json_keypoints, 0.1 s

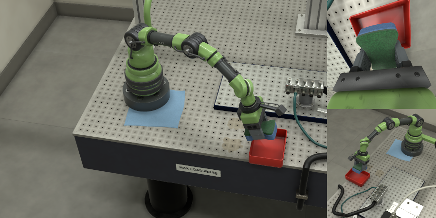R 451 -185 94, 33 0 -95, -6 -100 -2, 52. Camera 560 -1381 1343, -25 68 -69, 96 26 -8
{"arm": {"points": [412.1, -185.6, 207.2, 453.3, -149.5, 94.6, 448.8, -221.2, 92.8]}}

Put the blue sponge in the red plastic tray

{"arm": {"points": [427.4, -187.7, 203.2, 477.7, -153.1, 94.3, 477.7, -222.2, 94.2]}}
